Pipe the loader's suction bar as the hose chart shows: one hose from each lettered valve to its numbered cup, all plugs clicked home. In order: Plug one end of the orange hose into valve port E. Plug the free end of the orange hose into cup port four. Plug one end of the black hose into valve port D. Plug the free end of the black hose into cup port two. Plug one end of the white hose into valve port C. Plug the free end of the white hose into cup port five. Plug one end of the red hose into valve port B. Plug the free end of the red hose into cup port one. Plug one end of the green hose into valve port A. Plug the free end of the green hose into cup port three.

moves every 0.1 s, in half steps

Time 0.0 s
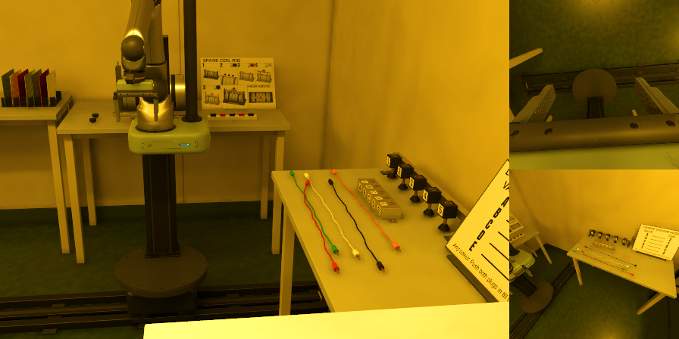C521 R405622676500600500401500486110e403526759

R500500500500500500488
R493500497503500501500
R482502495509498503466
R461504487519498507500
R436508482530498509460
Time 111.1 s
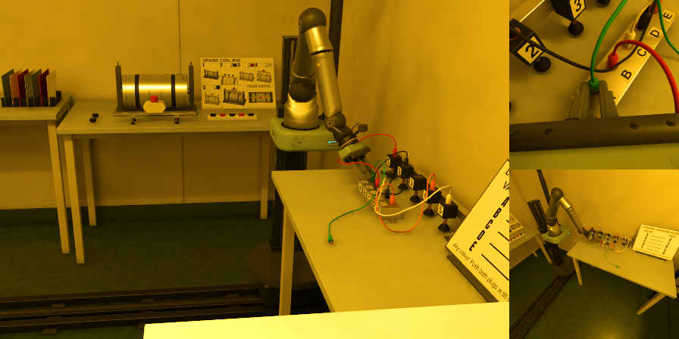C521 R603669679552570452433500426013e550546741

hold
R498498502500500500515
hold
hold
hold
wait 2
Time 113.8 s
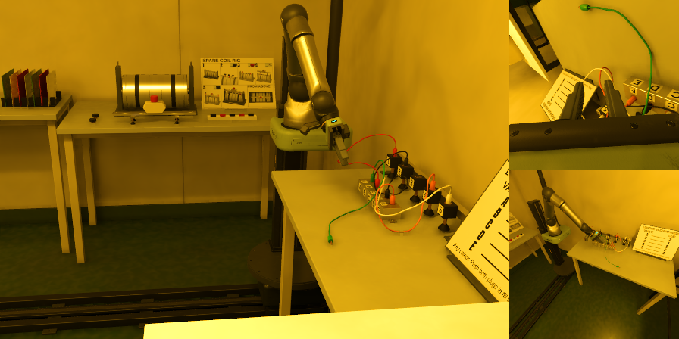C521 R571640636523560423520574564028e535544745

R471512433520570442500
R473516435520572442500
R474522437518570444500
R472530437518570444500
R471542435516572445500
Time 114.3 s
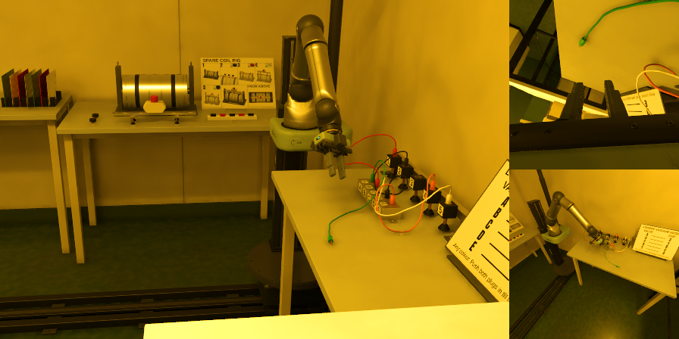C521 R563646618507566426589530535028e550553734

R475550433513568451500
R480552440508550465500e575578454
R483548450502530480500e534570459
R481540466501514492500e515552469
R494526479500504498500
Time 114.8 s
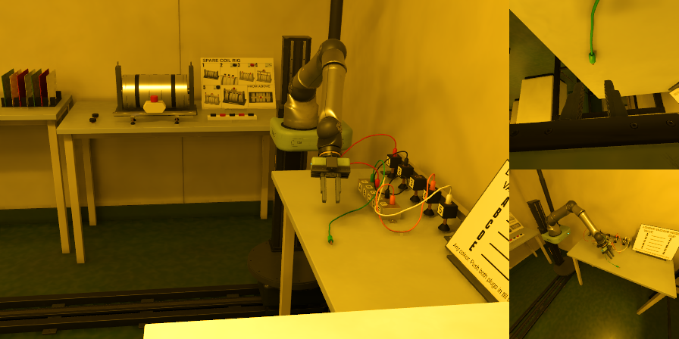C521 R557659603498571429600500498028e567571722

R497512492
hold
hold
R499506494
R498516484
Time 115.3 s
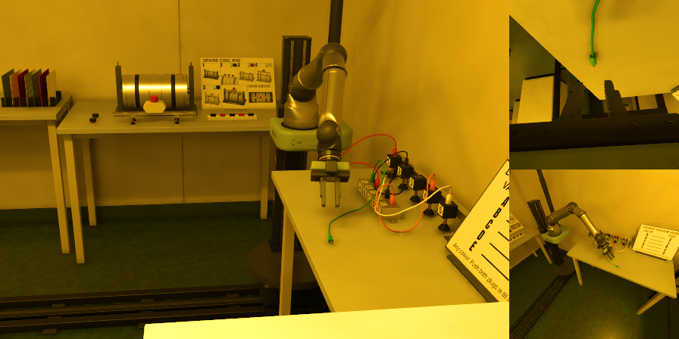C521 R557661602498571429600500497028e568574721

R499532468
R499542456500502500500
R499556452
R499556456498502500500
R497548468
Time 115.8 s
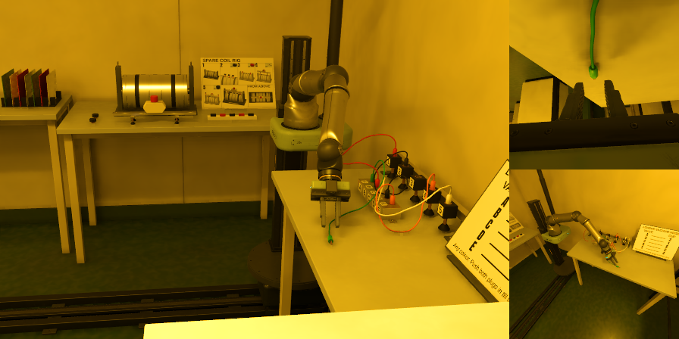C521 R556673590497571429600500496028e569593713

R500534480
R499520490
R498512496
R500504498
hold
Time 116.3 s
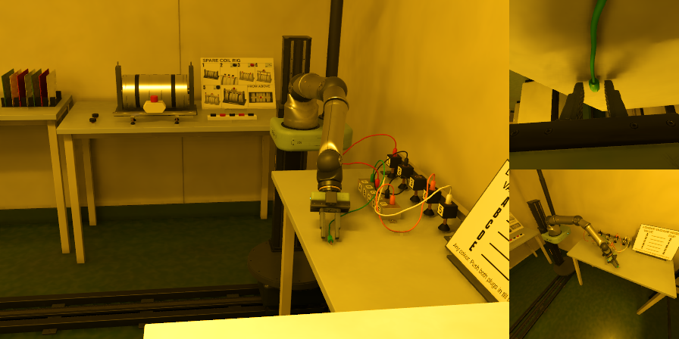C521 R556679588497570429600500496028e569601711

hold
R500500500500500500472
hold
hold
hold
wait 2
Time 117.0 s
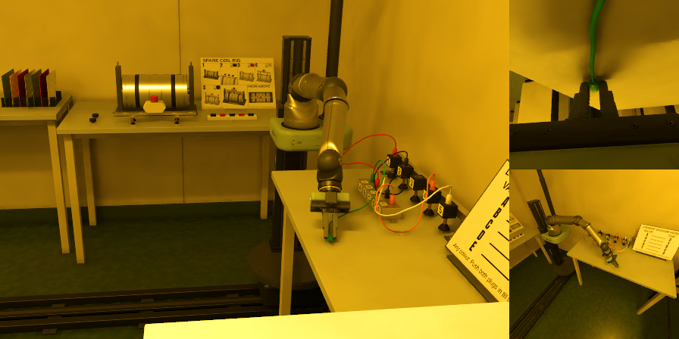C521 R556679587497570429600500496013e569601711

R500474502
R500448504
R501436506
R501444506
R500466502
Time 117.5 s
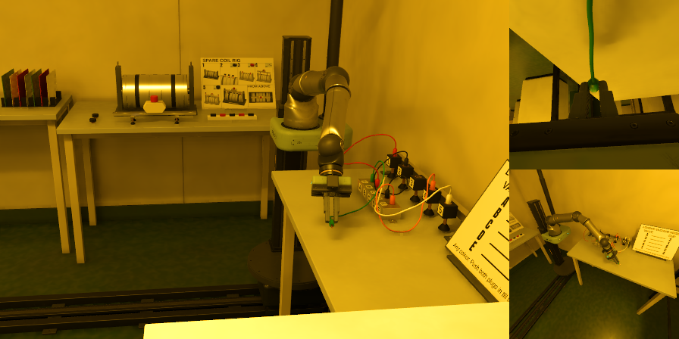C521 R556666589497570429600500496013e570592714

R498488500
hold
hold
R505488507502500502500
R515472514504496504500
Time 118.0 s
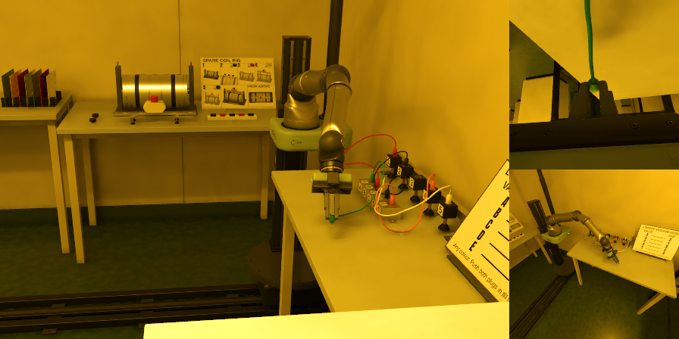C521 R557664590497571430600501496013e571591714

R528444525507480513500
R537426534512464523500
R540424540516446536500
R542434541519430544500
R542444541519422546500
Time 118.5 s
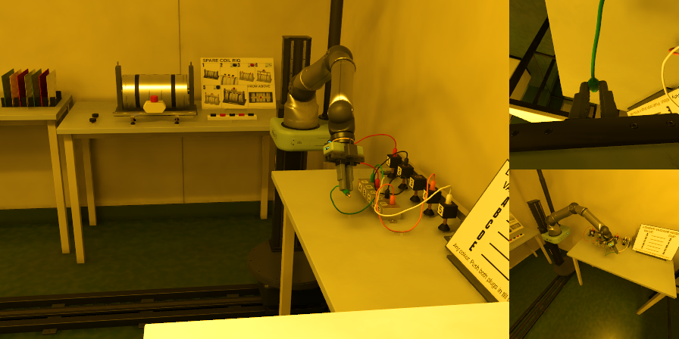C521 R568645599505580440585528544013e573575721

R544450543515420544500
R547458547512418541500
R551466550508416541500
R555474552504414539500
R557480554500412538500
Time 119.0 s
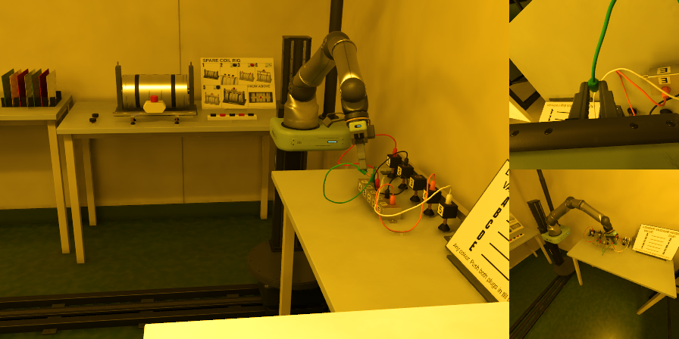C521 R582635613513588454512545589013e571564727

R557488554496412536500
R559494554492412533500
R559498554489410531500
R559500554485410531500
R559500552479412528500
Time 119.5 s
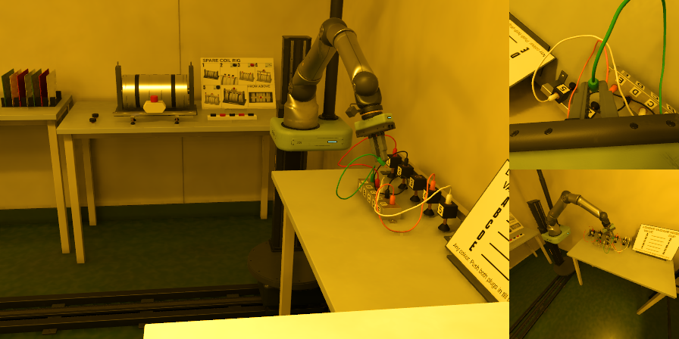C521 R598634628522588459430544556013e569554735

R559498552473414525500
R557498552469414523500
R559498552467416523500
R561498551463418522500
R563498551460418520500
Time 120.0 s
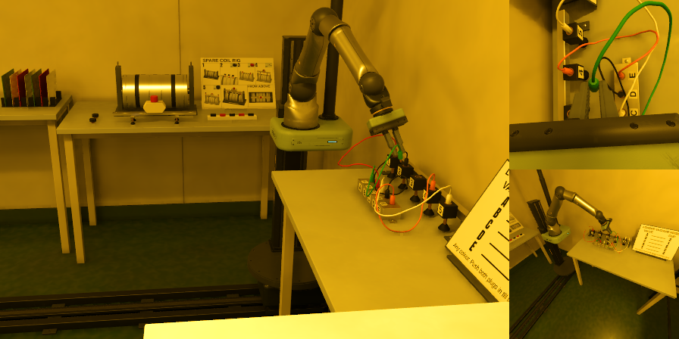C521 R615634643538581456408528473013e561546742

R565502555456420517500
R568512559454426515500
R572532564461442512500
R568550559471462507500
R546556541485480504500
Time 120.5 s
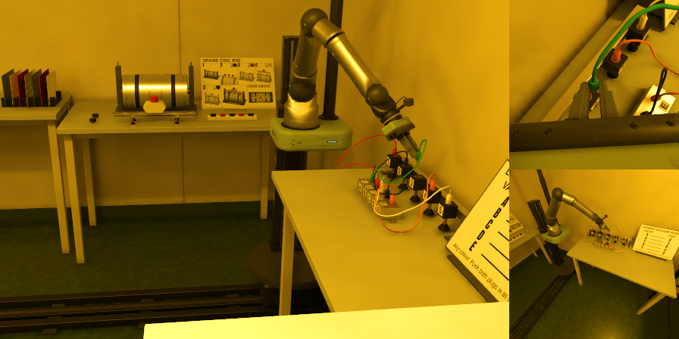C521 R633642658553571454435499424013e552546740

R524552523
R509538511
R506522505
hold
R498502500
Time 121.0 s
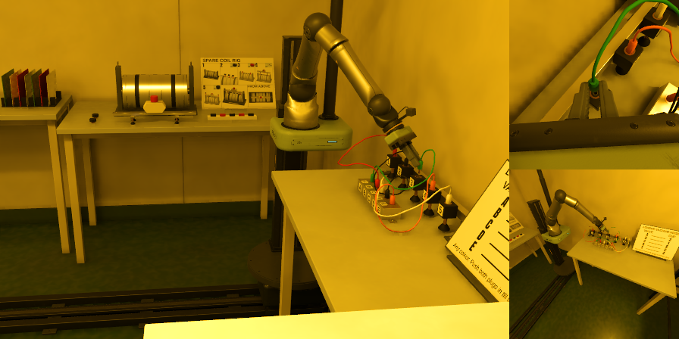C521 R636649660553571454436499423013e555550737

hold
hold
hold
R500502500
R500508498
R500514498
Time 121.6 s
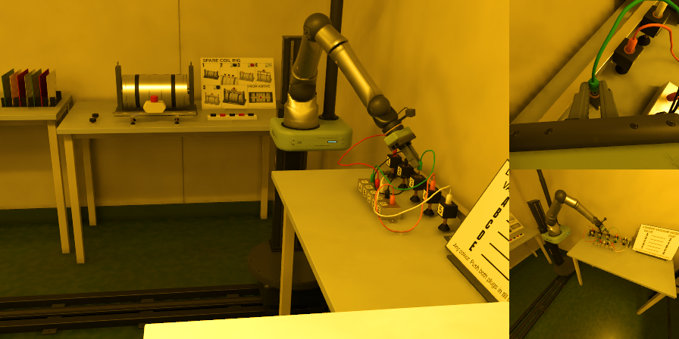C521 R635650660553571454436499423013e555550736

R500520500
R500526500
R500528500
R500526500
R500526500
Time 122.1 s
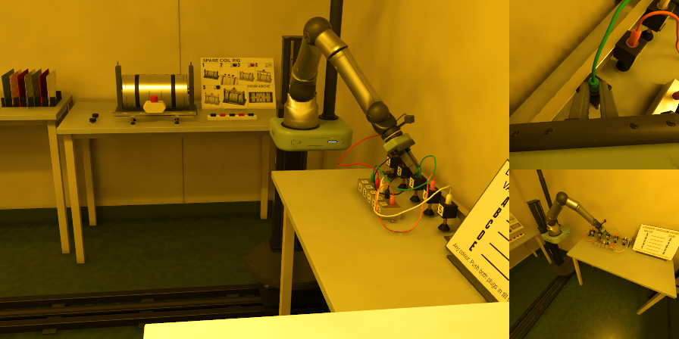C521 R635655660554570453436498423013e555553733

R500526500
R500522500
R498520500
hold
hold
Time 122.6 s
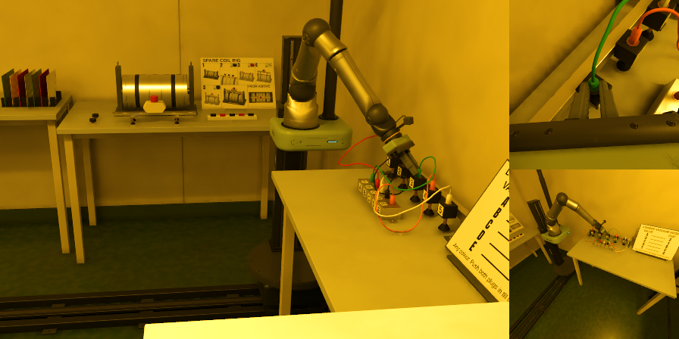C521 R635656660554569453436498423013e554554732

R500508500
R500500500
R500496500
hold
hold
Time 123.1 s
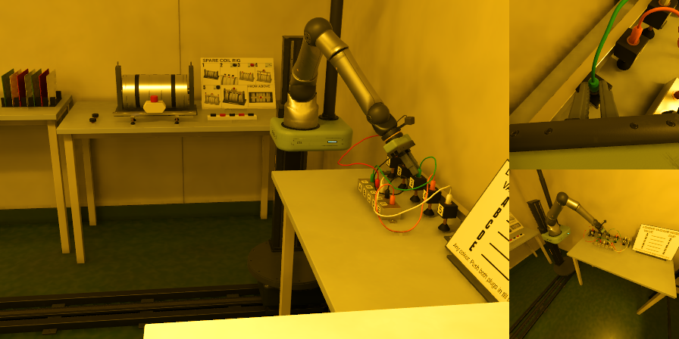C521 R635656660553571454436499423013e555554733

R498496500500500500515
hold
hold
hold
R500502500
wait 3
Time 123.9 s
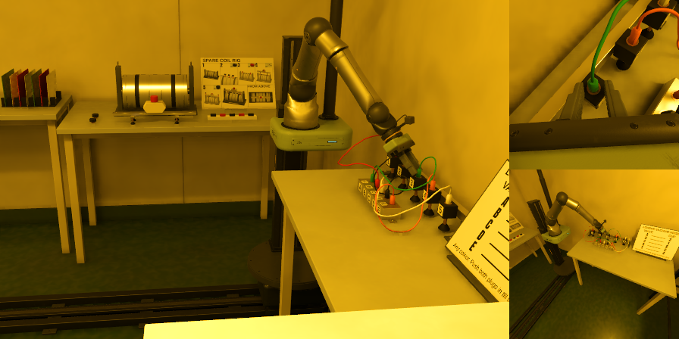C521 R635656660553571454436499423028e555553733

R493492505
R485480512
R471462525
R458446534
R438432538
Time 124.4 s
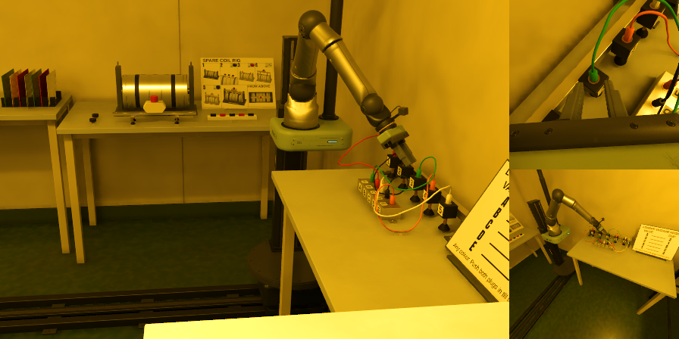C521 R629648665553571454436499424028e549547740

R420428536
R403434526
R396442513
R403452504
R419462502
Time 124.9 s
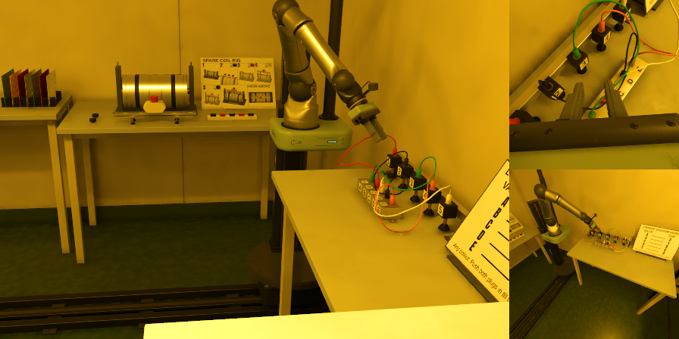C521 R604631672553571454435499424028e525538757

R446474500
R468484501
R486494501
hold
hold
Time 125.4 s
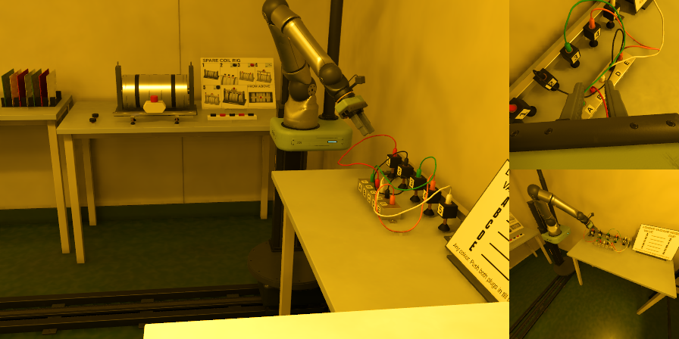C521 R595627672553571454436499423028e518538762

hold
hold
hold
hold
hold
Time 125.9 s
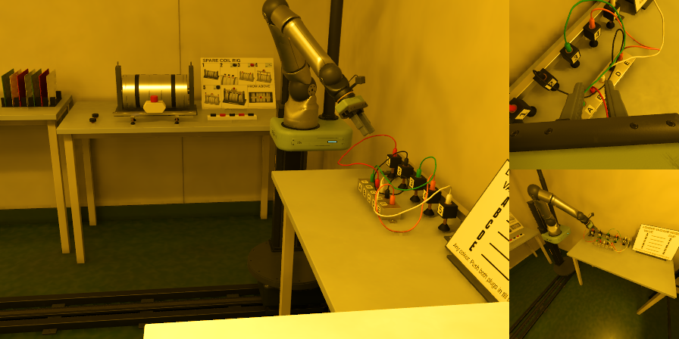C521 R595627672553571454436499423028e518538762

hold
hold
hold
hold
hold
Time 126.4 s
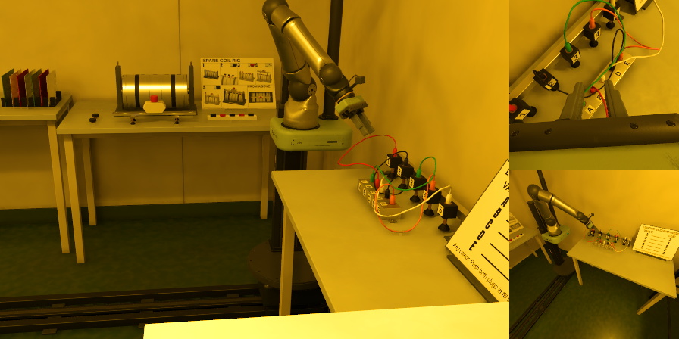C521 R595627672553571454436499423028e518538762

done
